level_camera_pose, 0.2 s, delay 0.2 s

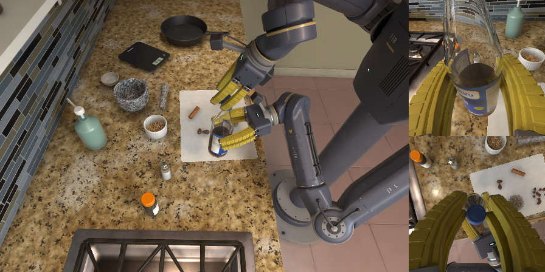R 60 445 451, -42 90 13, 29 0 96, 30. L 62 595 445, -94 27 -23, -24 -1 97, 62. Camera 788, 3 81 59, 100 -4 0
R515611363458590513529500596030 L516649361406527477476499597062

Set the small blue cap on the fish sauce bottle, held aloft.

R515611363458590513529500596026 L516648361406527477476499597051
